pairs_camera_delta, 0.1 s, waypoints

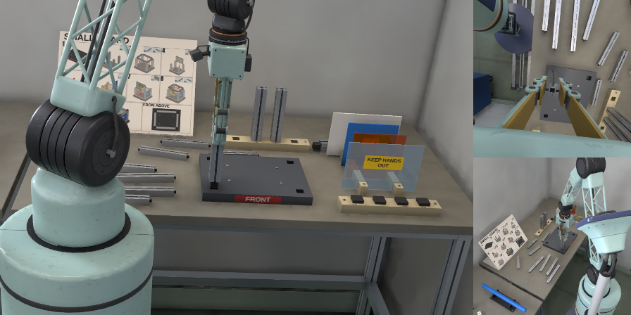R -44 -63 1725, -9 89 44, -9 -44 89, 29. Base. Camera 888, 9 -89 -44

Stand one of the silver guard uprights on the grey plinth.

position x=+0 y=+4 z=+2 rotation rx=+0.0 ry=+0.0 rz=+0.2 grip=-28
